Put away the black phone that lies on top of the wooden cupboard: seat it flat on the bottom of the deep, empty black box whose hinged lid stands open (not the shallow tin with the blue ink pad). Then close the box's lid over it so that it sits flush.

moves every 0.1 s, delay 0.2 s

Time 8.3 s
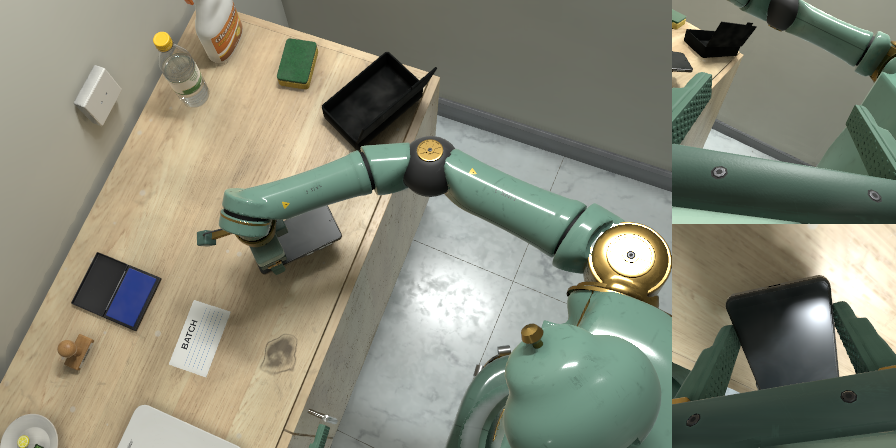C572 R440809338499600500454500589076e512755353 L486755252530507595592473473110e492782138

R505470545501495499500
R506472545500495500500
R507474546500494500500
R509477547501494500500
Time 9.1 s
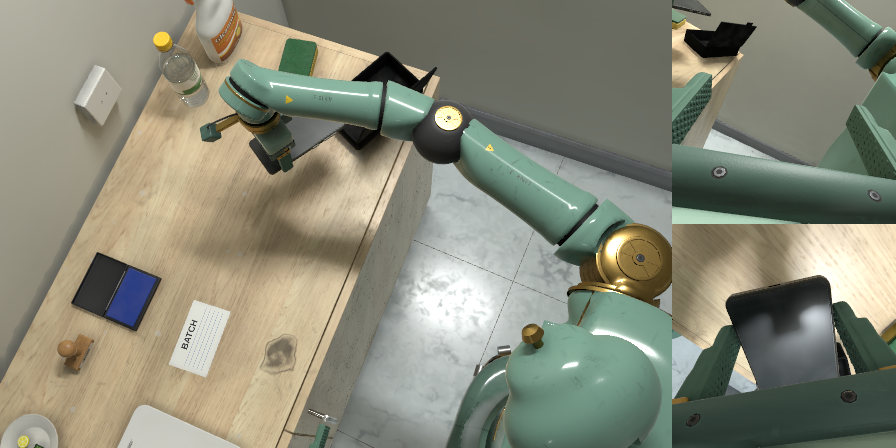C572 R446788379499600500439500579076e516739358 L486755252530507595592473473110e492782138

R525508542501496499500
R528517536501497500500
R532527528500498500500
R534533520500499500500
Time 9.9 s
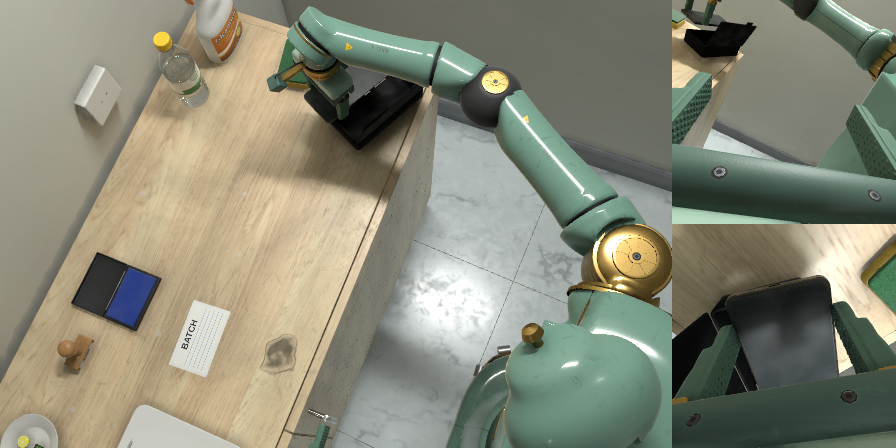C572 R470807403499600500433500575076e538750376 L486755252530507595592473473110e492783138

R511511500
hold
hold
hold
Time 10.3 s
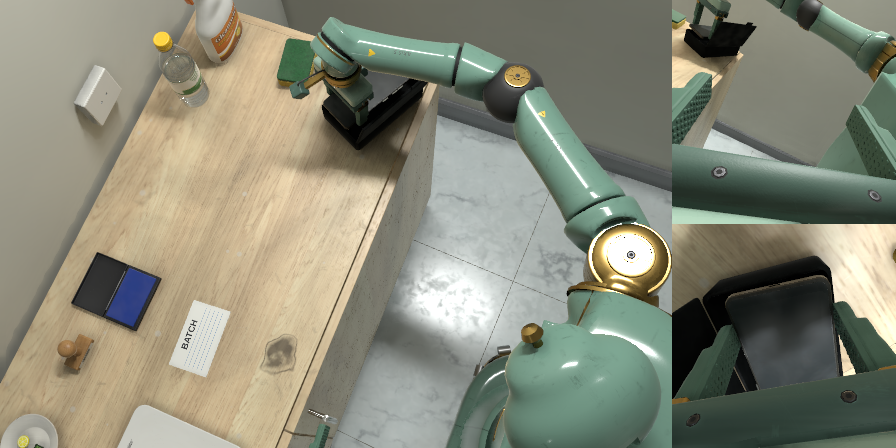C572 R476813404499600500434500575076e544754379 L486755252530507595592473473110e491783138

hold
hold
R500498499
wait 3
R506502499501499499500
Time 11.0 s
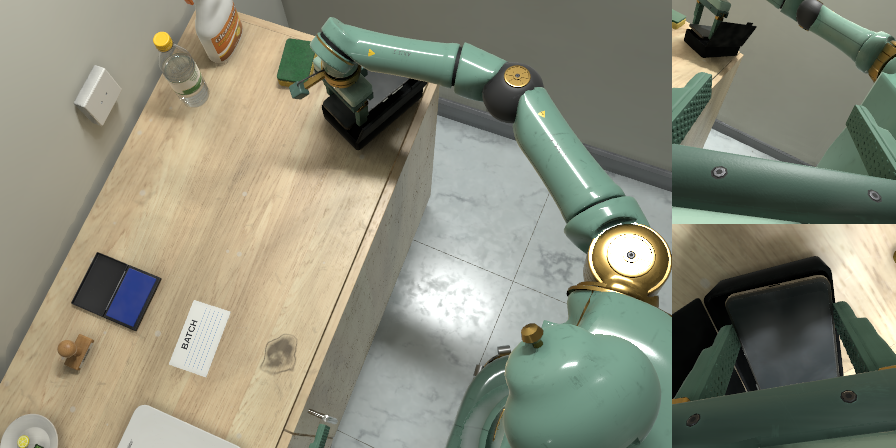C572 R475813404500600500434500575076e544753379 L486755252530507595592473473110e491783138

R511505499
R509507500
R504508500
R501510500499500501500
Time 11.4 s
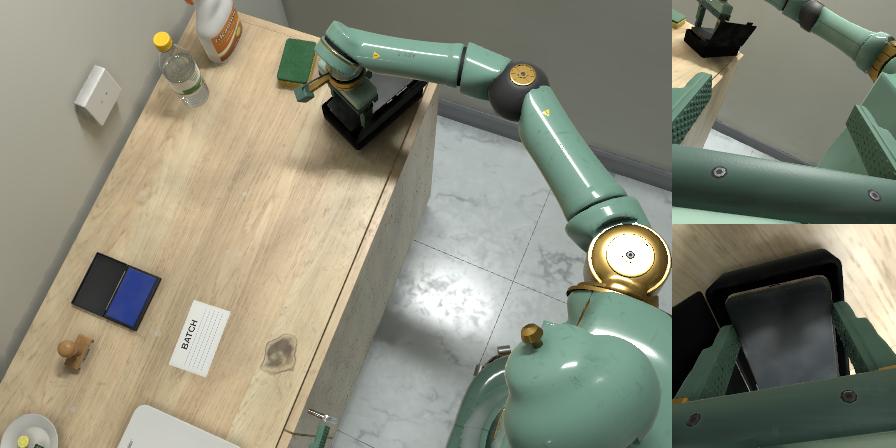C572 R478815404500600500433500574076e547755380 L486755252530507595592473473110e491783138

R500511500498500503500
R500512500497500504500
R501513500496500504500
R501510500498500503500
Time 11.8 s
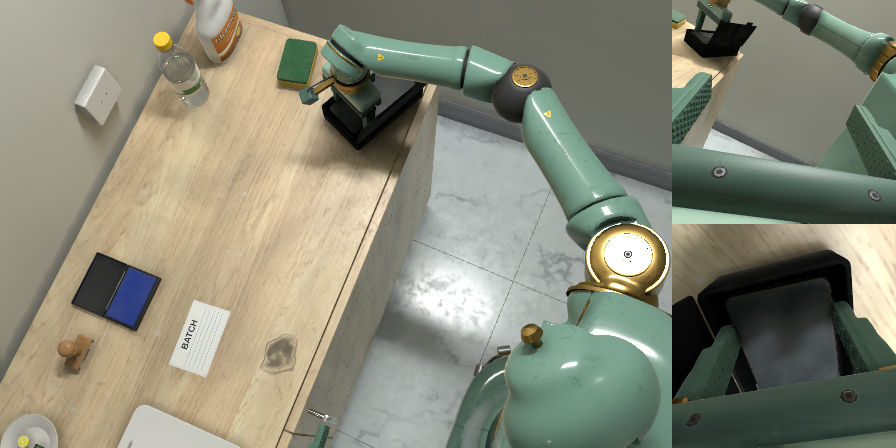C572 R478820403497600497433500574076e548758380 L486755252530507595592473473110e491783138

R501506500499500502510
R501503500500500501504
hold
R500501500
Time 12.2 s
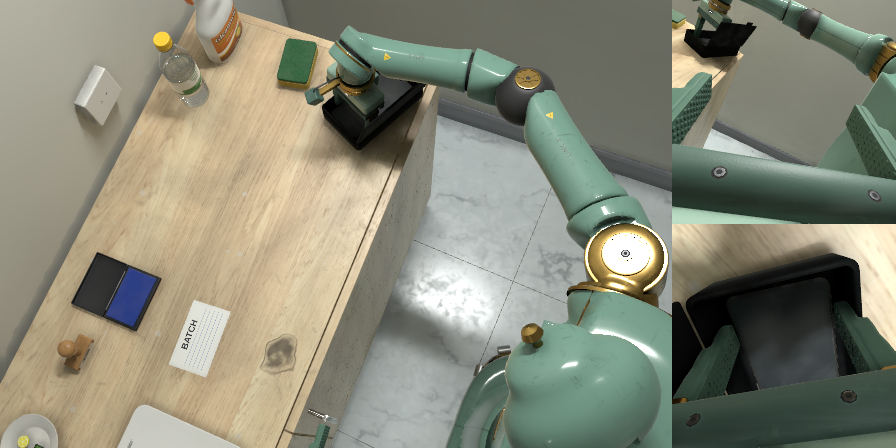C572 R478823403493600494433500574079e549760380 L486755252530507595592473473110e491783138

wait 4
R500501500500500500490
hold
hold
hold
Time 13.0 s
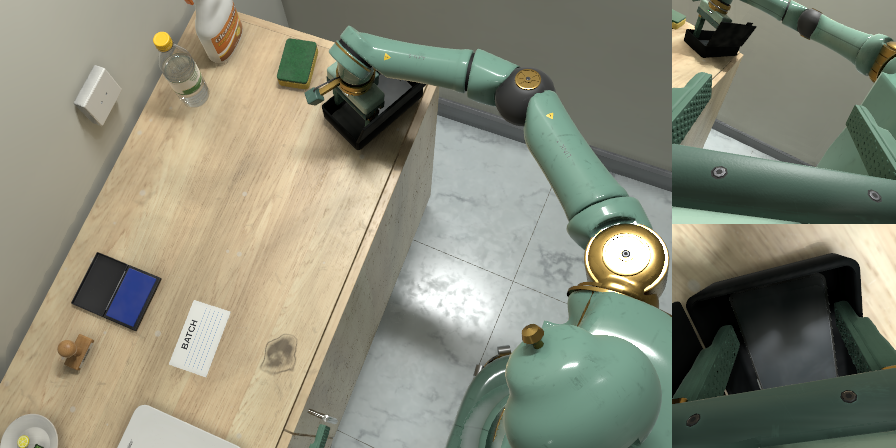C572 R478824403493600494433500574069e549760380 L486755252530507595592473473110e491783138

R501492499
R501480499
R500468500500502502489
R500461501499507506500
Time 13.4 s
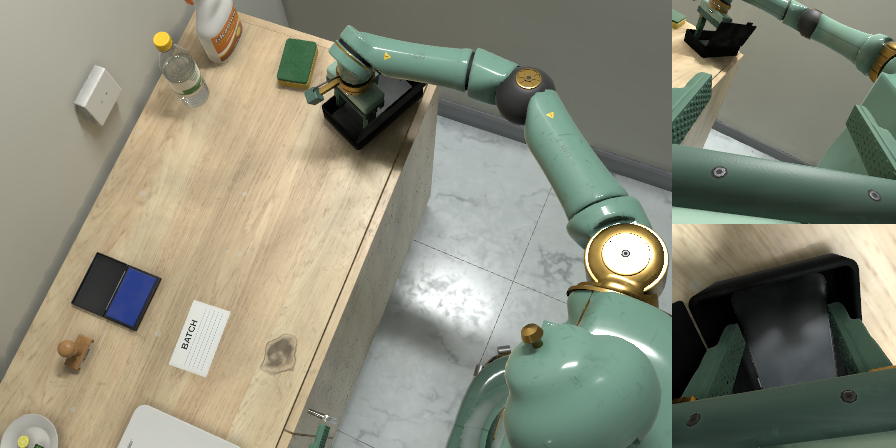C572 R478820403493600494433500574069e550758381 L486755252530507595592473473110e491783138

R501459502498511509468
R503459501497512511500
R506460499497513512472
R511461497498513512500
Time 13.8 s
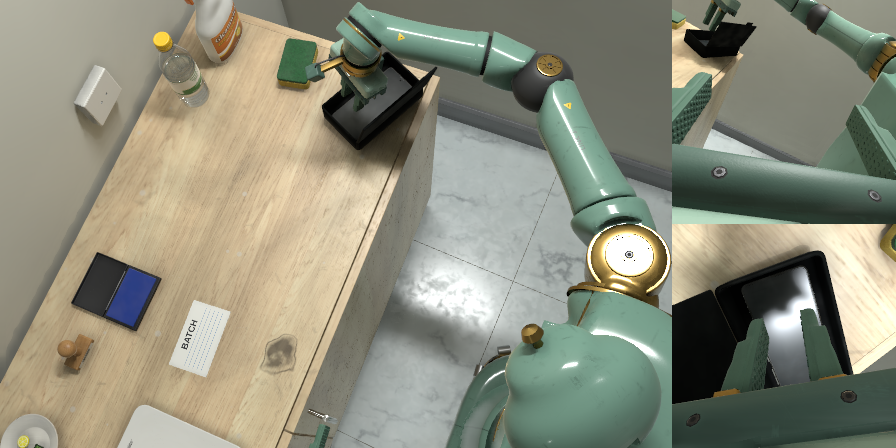C572 R478803404480598494444494583026e558753384 L486755252530507595592473473110e491783138

R516466494498512512500
R521472491497511511500
R526480487497512511500
R530486484497512511500
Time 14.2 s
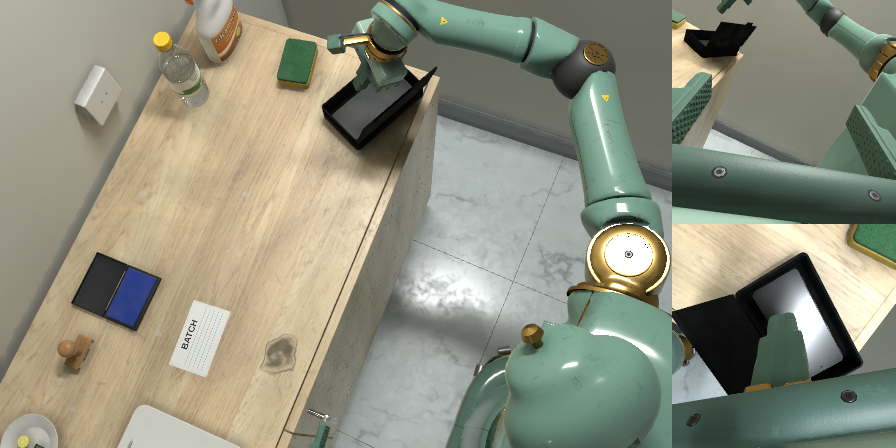C572 R485788402462593497463488592000e575750386 L486755252530507595592473473110e491783138

R533493482497512511500
R533501481498512511500
R528508482498511510500
R521514486497509509500 L500500500
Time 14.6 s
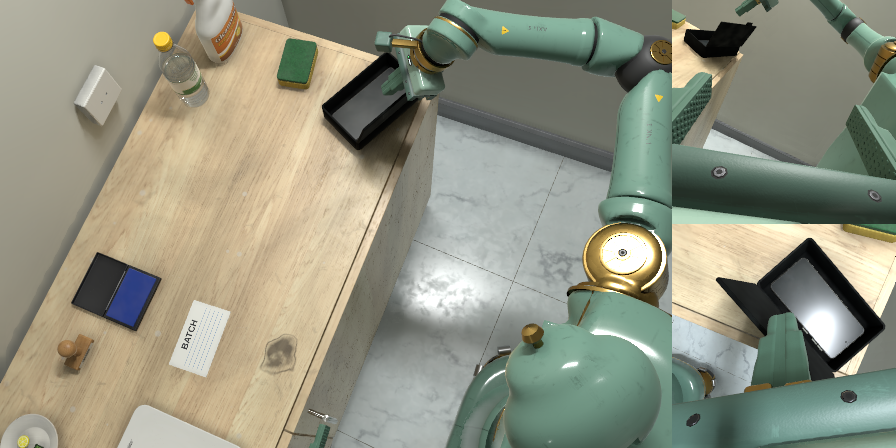C572 R498785394447585503483486598000e599745383 L486755252530507595592473473110e491783138

R513519492497507508500
R506522498498507507500
R500521502499506506500
R495516506499503503500
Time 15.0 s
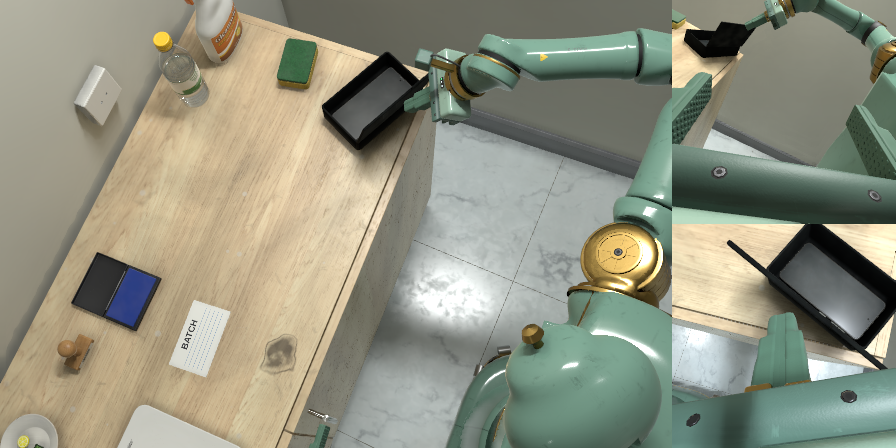C572 R504792391438578508498488599000e610740378 L486755252530507595592473473110e491783138

R491508510499501501500
R488500514
R486495516500503502500
R483494520499506506500
